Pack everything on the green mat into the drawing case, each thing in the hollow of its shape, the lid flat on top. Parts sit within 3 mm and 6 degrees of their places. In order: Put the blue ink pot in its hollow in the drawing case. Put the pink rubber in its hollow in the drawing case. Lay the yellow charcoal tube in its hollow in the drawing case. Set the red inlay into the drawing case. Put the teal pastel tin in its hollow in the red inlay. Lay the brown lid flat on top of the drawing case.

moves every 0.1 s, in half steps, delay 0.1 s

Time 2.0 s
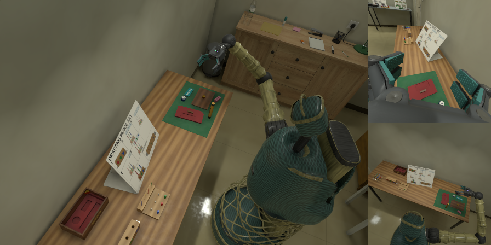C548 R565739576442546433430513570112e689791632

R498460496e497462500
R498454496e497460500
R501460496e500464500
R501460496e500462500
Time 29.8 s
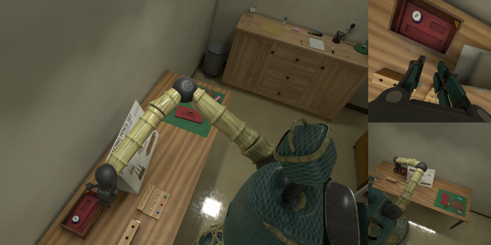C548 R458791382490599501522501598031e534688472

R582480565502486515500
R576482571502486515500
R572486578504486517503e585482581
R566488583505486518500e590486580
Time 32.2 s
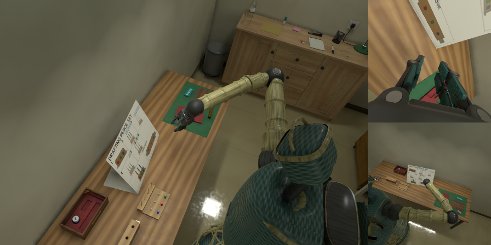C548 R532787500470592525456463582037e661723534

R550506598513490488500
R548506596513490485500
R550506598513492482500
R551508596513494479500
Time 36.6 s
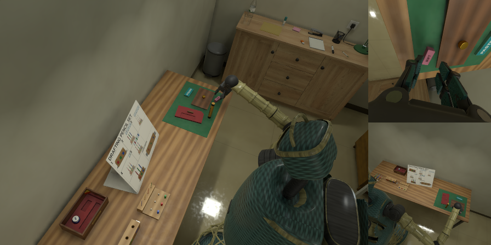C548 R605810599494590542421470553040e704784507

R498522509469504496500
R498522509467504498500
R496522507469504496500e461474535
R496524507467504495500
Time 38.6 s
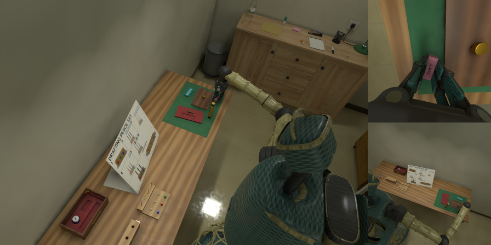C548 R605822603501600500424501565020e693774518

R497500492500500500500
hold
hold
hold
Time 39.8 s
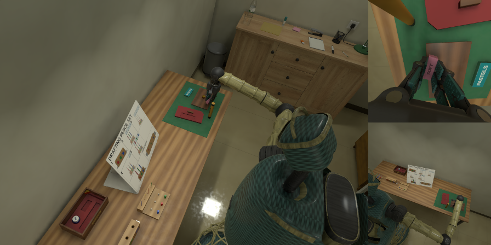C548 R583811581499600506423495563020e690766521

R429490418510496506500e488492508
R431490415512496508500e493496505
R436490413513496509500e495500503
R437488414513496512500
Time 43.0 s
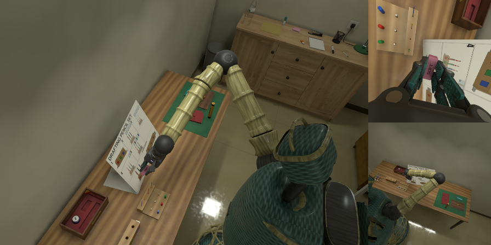C548 R490789417471596502413473542020e569678502

R444492407496496483500e410502430
R438496413498496485500
R430502419498496485500
R424506426499496486500
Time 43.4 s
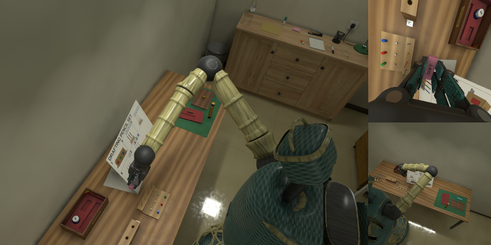C548 R477788398484599500409486540020e549679486

R414510440501496487500
R408514453502498489500
R403520467502498491500
R401522476501498493500
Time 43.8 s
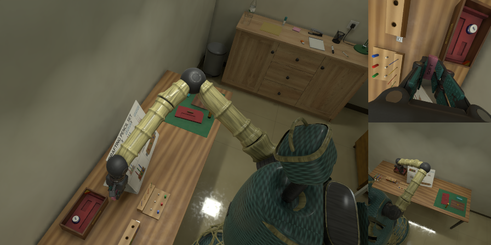C548 R456792387494600501408495538020e533688470

R400524483501498496500
R399528490501498499500
R401532497503498500500
R408534501501498501500
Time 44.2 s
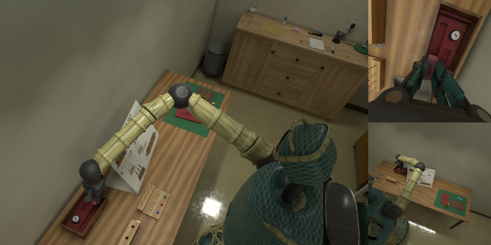C548 R434798384499600501407499536020e521700458

R429530504
R453524504
R478516504
R495510503
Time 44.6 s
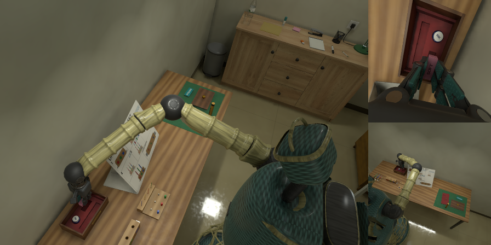C548 R423803384498600501407498536020e516708451

R500506503
hold
hold
hold
hold
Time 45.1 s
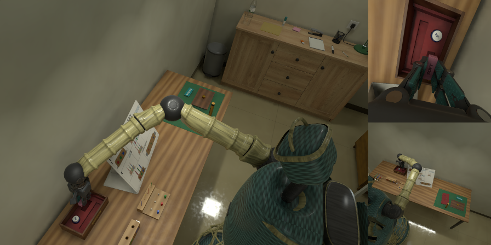C548 R423804384498600501407497536020e516708452

hold
hold
R503500503
R504500504
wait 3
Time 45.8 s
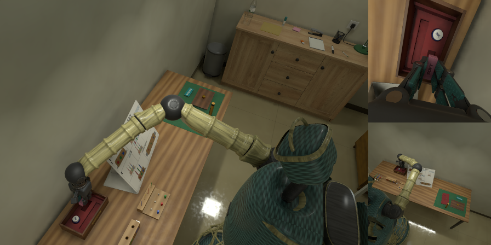C548 R424804385498600501407497536020e517708452

R501524501507500507500
R503548503515500516500
R506560502517500520500
R504556504515500519500
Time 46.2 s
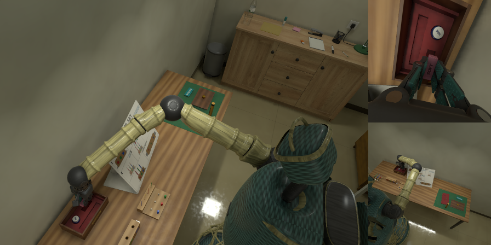C548 R424811385490599508407488535020e516707450

R503542503511500512500
R503524497
R502510494
R504502493499500499500
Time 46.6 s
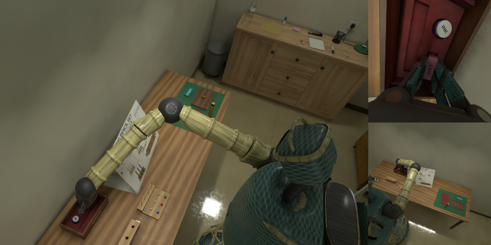C548 R424819386483597515408479534020e515707447

R501506496489500488500
R497508503480500480500
R496514507482500481500
R498518506488500487500
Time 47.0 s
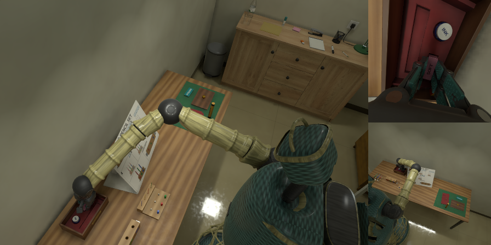C548 R424820385493600506407491536020e515715451

R499510504494500492500
R500504503
hold
hold
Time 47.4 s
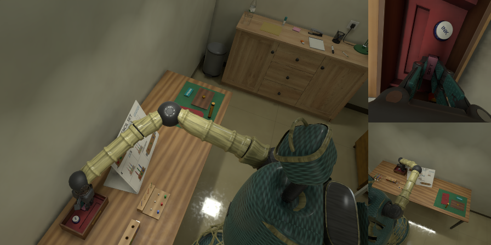C548 R424822386497600501407497536020e514718452

R500504503500500500510
R500504503500500500505
hold
hold
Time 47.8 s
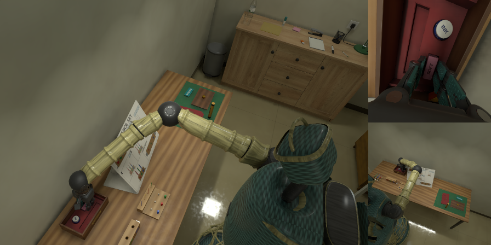C548 R424822386497600501407497536025e514718452

hold
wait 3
R500474500
R503444500
R514418496
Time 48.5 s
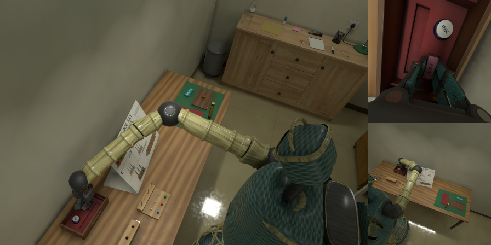C548 R424818386497600501407497536025e515714453

R529412494500502500500
R559428494496504502500
R587450492490506502500
R600462496486508504500e552446571
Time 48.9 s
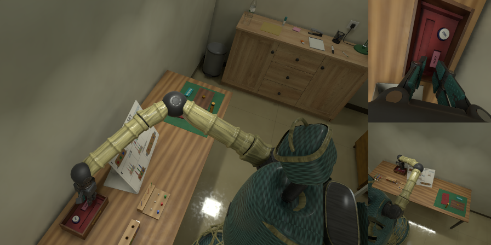C548 R434802385496600499408496538025e523701462

R603466501486508504503
R605472505486508504500
R606478514485510505500
R604482528485510505500
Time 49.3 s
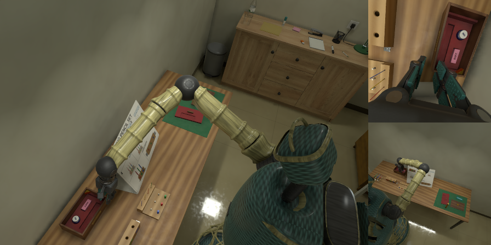C548 R456795385491599490410496544028e536691478

R600484538485510505500
R593488548483512507500
R587492562482512508500
R579496573482512508500
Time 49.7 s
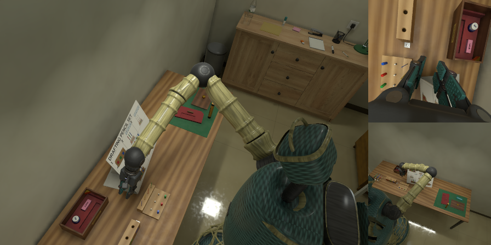C548 R478792395483596479415496552028e556688498

R573498581482512508503
R563500586484512509500
R559502587485512511500
R556504587484512512500
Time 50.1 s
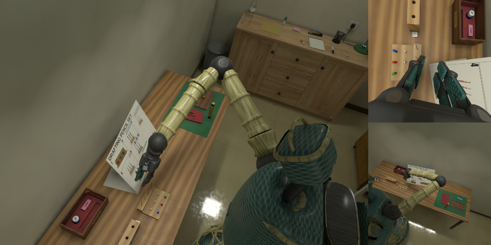C548 R493791413473591469420497560031e584695519

R553504588484512512500e638530561
R553506590484514512500e638500540
R552504589484514512500e639498530
R552504586485514514503e639510525
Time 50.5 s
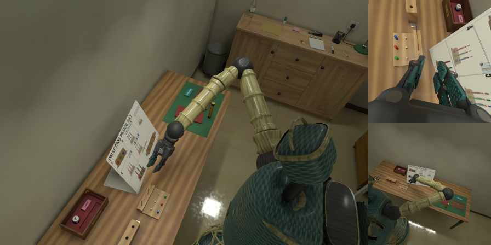C548 R505793433460583461427498569031e616699530

R550504585488514513500e637522520
R545504572489510512500e620536513
R539504556492508509500e605554511
R532504548493508507500e605578511
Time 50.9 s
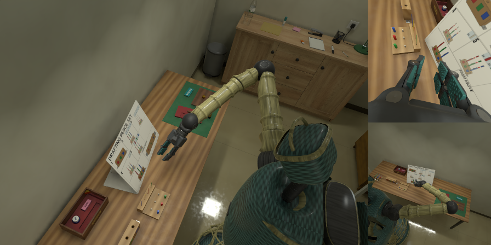C548 R516793450448574457434498575034e644708534

R531502546493508507500e605600505
R528502541493508507500e596598500
R525502533495506506500e583606494
R521502527496504504500
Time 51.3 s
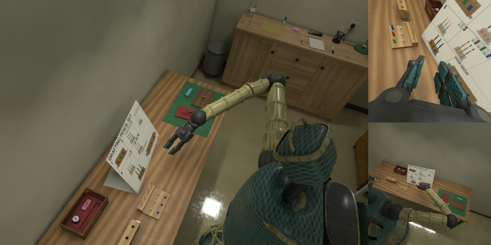C548 R523794460441567456439498579034e666731533

R523502528496506504500e575624479
R523500531495506506500e571612472
R528502538495506509503e571602462
R535502545494508510500e582598450
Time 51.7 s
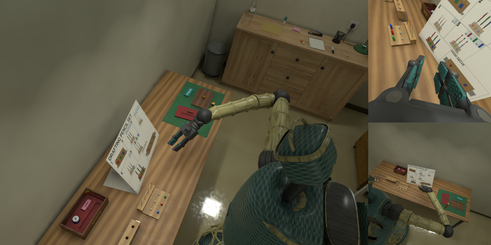C548 R528794467436563455442498581034e682757527

R544504550494510510500e586584443
R549504557492510512500e591562439
R555504565490512515500e595542432
R562504571490512518500e601528426
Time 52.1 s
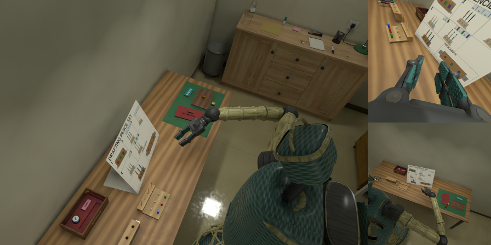C548 R538795478428554457448498585037e702773513

R568504577490512518500e594540418
R570504578490514518503
R571504579491514519500
R574504576491512519500
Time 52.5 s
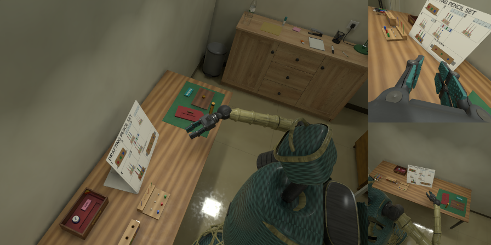C548 R554796496417540461457499590041e721786492

R575504575493512517500
R574504574493512517500
R574506576493512517500e530534430
R574506576493512517500e527516446
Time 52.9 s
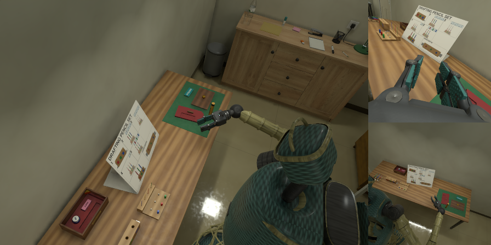C548 R571797512409526467466499594040e729800472

R574504576495512517503e518518452
R572502578497510516500e516510466
R570500578495510514500e509510475
R567500581495510514500e495526479
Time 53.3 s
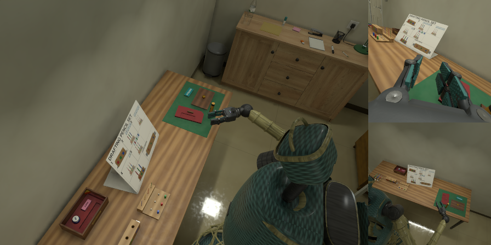C548 R588798530404513475474499597043e733802464

R563498586495508514500e484532491
R558496589496508513500e479526505
R551496591499506510500e477516517
R543498584499504507500e476508527
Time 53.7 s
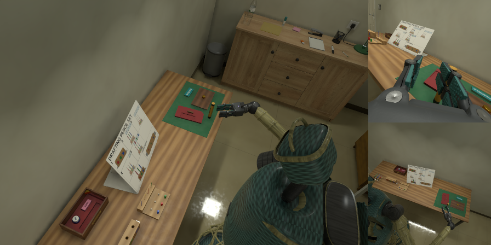C548 R602797549402503481481499598043e729808464

R528506562e480504525
R514510539e488500519
R502504518
hold
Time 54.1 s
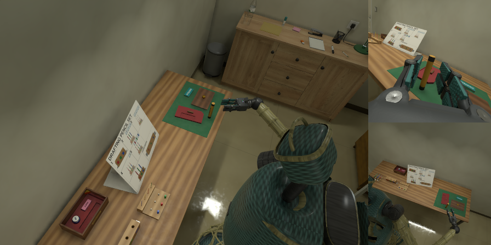C548 R608799561402500482482499598043e726808468

R497496497
hold
hold
R499498499
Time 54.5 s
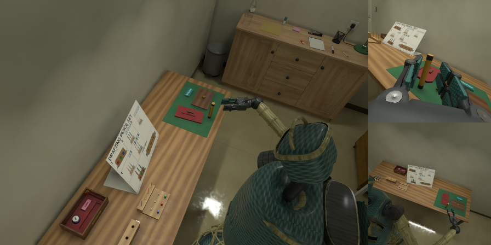C548 R608799561402500482482499598043e726808468

hold
hold
R476510494
R451520489
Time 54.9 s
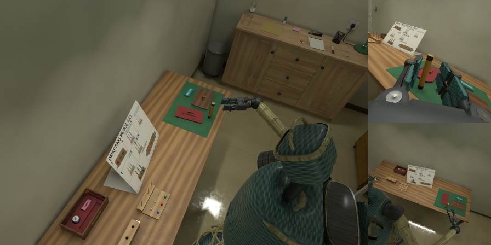C548 R608799561402500482482499598043e725808468

R438522488499502499500
R438518488
R447508487e487502515
R461500489500500500500
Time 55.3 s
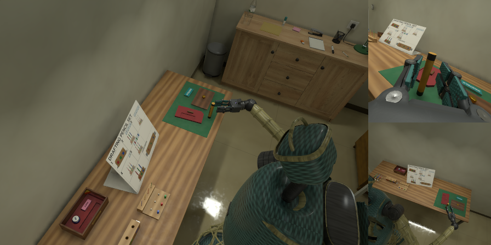C548 R594804559402500482482500598043e721811471

R480498493
R494498498
hold
R500498500500500500469
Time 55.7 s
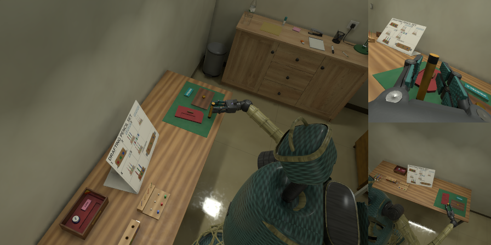C548 R591803558402500482482500598043e720811472

hold
hold
hold
hold
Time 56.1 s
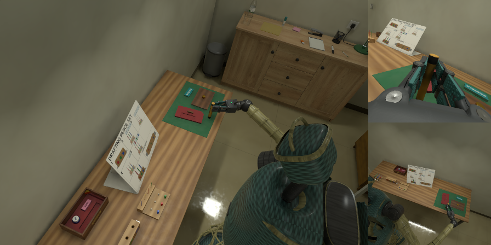C548 R591803558402500482482500598020e720811472

hold
R494478489
R486458474500498497500
R470458446501496493500
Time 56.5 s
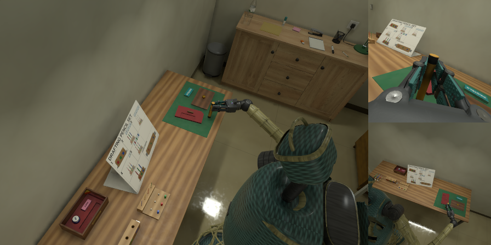C548 R589799556402501482482501598020e722809473

R457468422502494491500e524468503
R448476408504492490500e523462507
R445482405504490487500
R444488407502488486500
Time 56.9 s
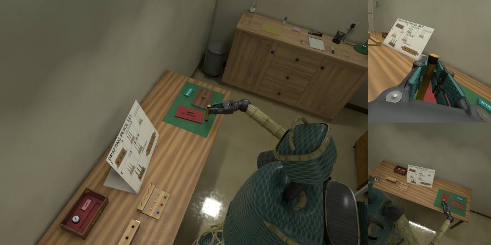C548 R578794537403510477476500597020e727801474

R442494411503488484500
R443494414503488484500e501440547
R440494414503488484500e496432555
R438494413505488483500e484430563
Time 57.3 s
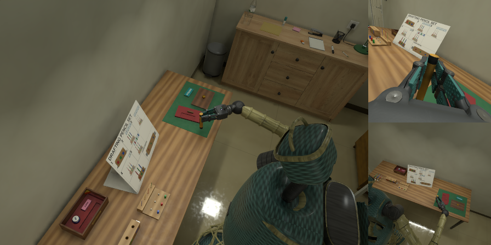C548 R565792518408522469468501595020e727789484

R437494412507486483500e474424571
R437492412507486483500
R438492416506486481500
R438492416507486480500
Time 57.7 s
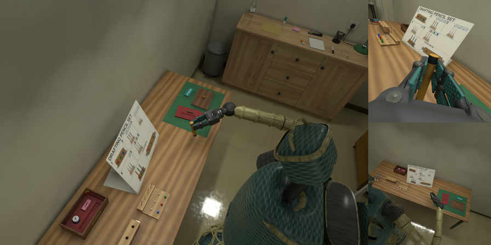C548 R552791498415536461459502591020e719771500

R437492414509486481500
R438492413510484482500
R440492414512484481500
R438492416510486480500
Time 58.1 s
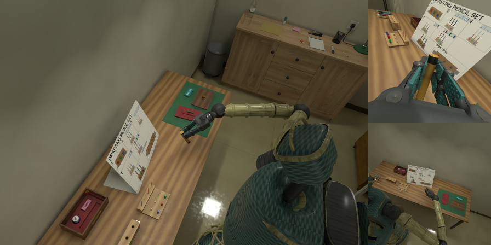C548 R538790480427551455449502586020e700754519

R438490413510486480500
R438488413512484481500
R441490413513484482500
R443492414513486482500
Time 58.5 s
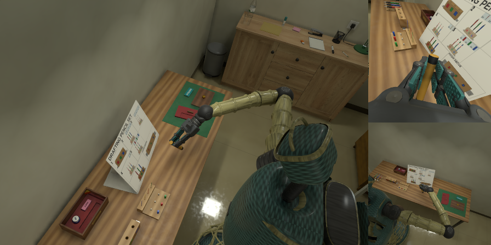C548 R524788461441565452439503579020e670738532

R444490415513486482500e347438527
R444492415513484482500e348444517
R444494415513484485500e346440505
R446492417513486485500e345436490
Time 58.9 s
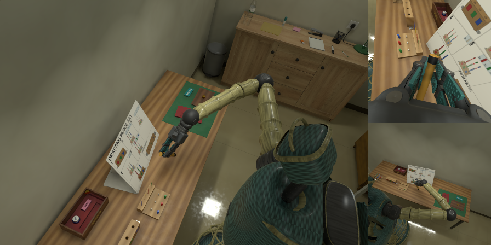C548 R512787442456577454431504572020e635724536

R447492415515486484500e346434481
R445494414516486485500e345442469
R444494415515486486500e350446458
R444498415515486486500
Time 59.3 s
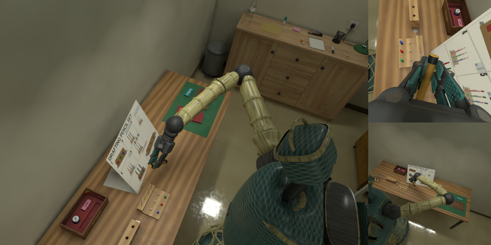C548 R500786424471586459424505565020e601711530

R445500414516486488500
R444500413516486488500
R442502411516486488500
R441504413516486491500
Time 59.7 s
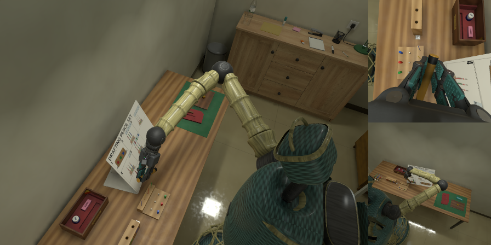C548 R487786404484593468418506556020e569701513

R440506414516486491500
R437508417515486489500
R434512420515488492500e398500401
R431516425515488492500
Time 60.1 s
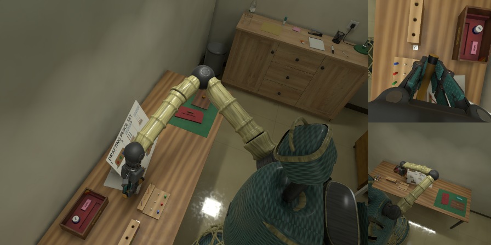C548 R473788386495598478413506548020e544697491

R427518429514488494500
R420522437514490494500
R415524445514492496500
R411528456514492496500
